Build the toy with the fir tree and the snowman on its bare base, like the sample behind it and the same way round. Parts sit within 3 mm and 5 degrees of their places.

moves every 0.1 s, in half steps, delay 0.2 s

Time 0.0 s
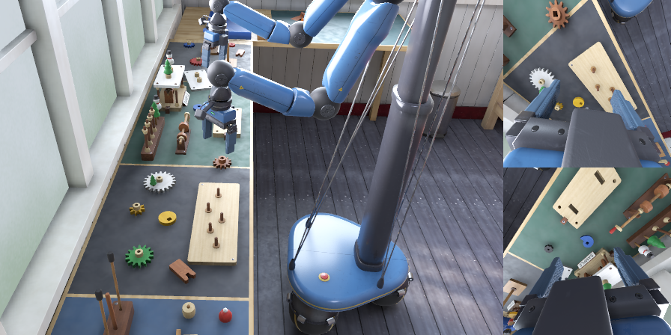C537 R468687665489599498443492418094e550651656 L480695531496600500570503428094e558661539

hold
B502503501
B508509505
R499500498 B515518509
B521527513
B525533516
L493506490 B527535517
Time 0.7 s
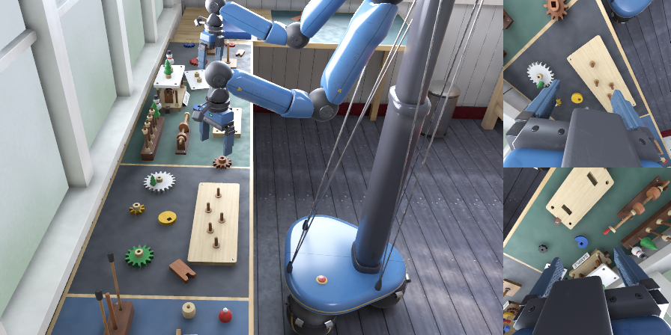C537 R463686658489599497444492417094e546651651 L477694525496600499571503430094e555661534

B527535517
B524532516
B519525513
B513517509
B507508505
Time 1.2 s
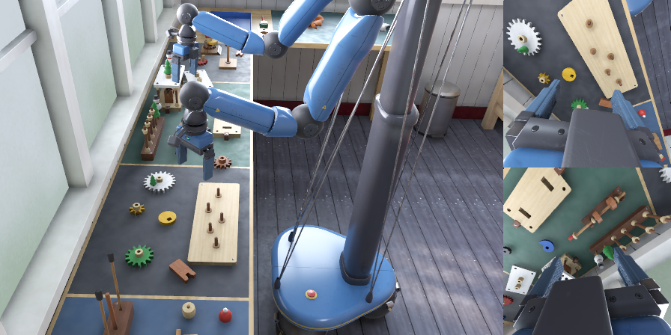C537 R442687629490599498450493414094e526651629 L464695497496600500575503434094e543661513

hold
hold
hold
hold
hold
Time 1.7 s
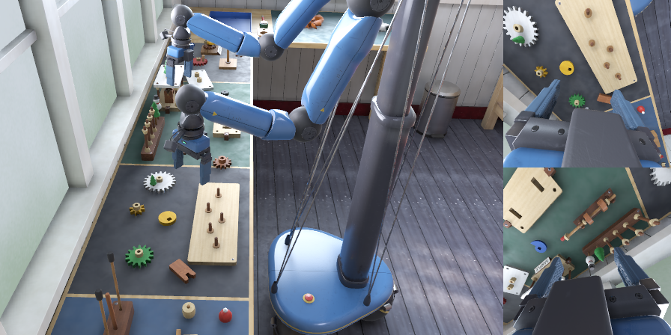C537 R439687625490599497451492413094e522651623 L463695493496600500576503435094e540661508

B500500500
R499506498 L499506498
R501518502e500518500 L501518502e500518500
R502534504e500536500 L502534504e500536500
R501544502e500544500 L501544502e500544500
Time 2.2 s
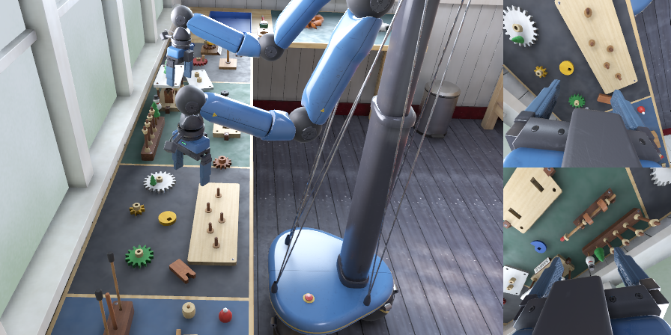C537 R439688624490599497451493413094e522651624 L463696493496600500576503435094e540661508

R500546500e502542499 L500546500e502542499
R499542498e500540500 L499542498e500540500
R499528498e497538499 L499528498e497538499
hold
hold
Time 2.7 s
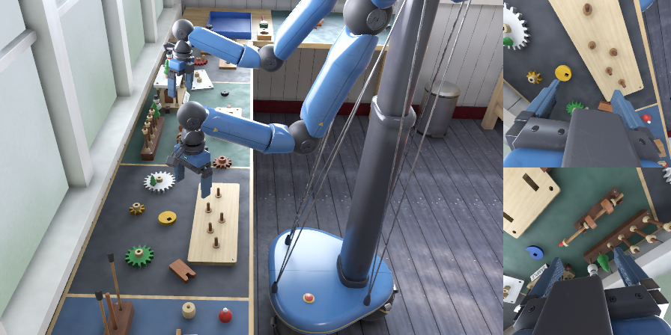C537 R439700625490599497451493413094e522662624 L463708493496600500576503435094e541672508

hold
hold
hold
R517502516500512504466 L503494474504488503460
R534504535501526511500 L505486446510476506460
